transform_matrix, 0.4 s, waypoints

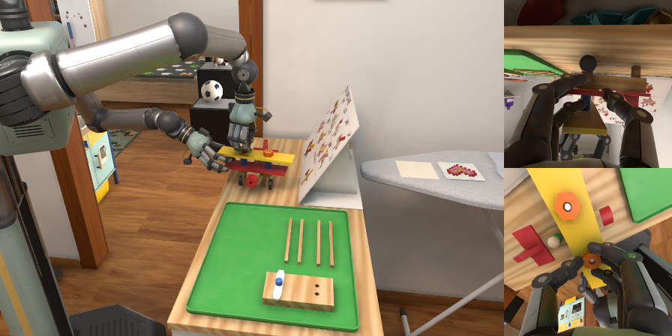R 601 -7 143, -2 0 -100, -78 -63 2, 23, tips 0 -15 143, 23 8 143, 0 26 147, -23 11 144. L 551 24 78, 71 -49 -51, 57 82 0, 48, tips 0 30 145, 23 -10 143, 0 -36 147, -23 -10 143. Base. Camera 289 -1081 659, 26 84 -47, 95 -30 -1
right matrix: 0.631 -0.776 -0.021 0.601 -0.776 -0.631 -0.002 -0.007 -0.012 0.018 -1.000 0.143; gripper: 0.023; thumb: 0.000 -0.015 0.143; index: 0.023 0.008 0.143; middle: 0.000 0.026 0.147; ring: -0.023 0.011 0.144
left matrix: -0.418 0.569 0.708 0.551 0.286 0.823 -0.492 0.024 -0.862 -0.003 -0.506 0.078; gripper: 0.048; thumb: 0.000 0.030 0.145; index: 0.023 -0.010 0.143; middle: 0.000 -0.036 0.147; ring: -0.023 -0.010 0.143
base: 0.000 0.000 0.000

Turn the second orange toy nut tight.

right matrix: -0.177 -0.984 -0.019 0.602 -0.984 0.177 0.004 -0.008 0.000 0.019 -1.000 0.144; gripper: 0.008; thumb: 0.000 0.002 0.136; index: 0.023 0.007 0.142; middle: 0.000 0.004 0.141; ring: -0.023 0.009 0.143
left matrix: -0.418 0.567 0.710 0.551 0.282 0.824 -0.491 0.024 -0.863 -0.005 -0.505 0.079; gripper: 0.033; thumb: 0.000 0.011 0.139; index: 0.023 -0.011 0.144; middle: 0.000 -0.007 0.140; ring: -0.023 -0.009 0.143
